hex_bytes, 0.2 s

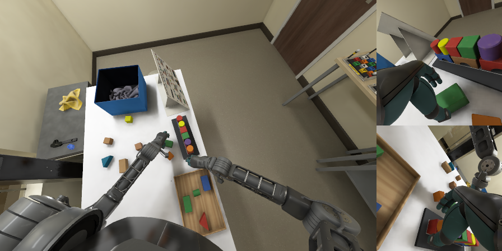R 48 791 85, -2 93 37, -100 0 -6, 61, tips 15 9 124, 24 84 126, 6 85 125, -10 40 65. L -155 836 208, 0 100 1, -21 1 -98, 62, tips 15 -8 125, 24 -85 126, 6 -85 126, -10 -41 66. Base. Head 17 69. Camera 903, 0 93 36, 100 0 0

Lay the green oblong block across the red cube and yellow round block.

8008008008008008005E08008008008008008008008008008008008007FF8018C680080081C5BD800800800800800800800800800800800800800800800800800
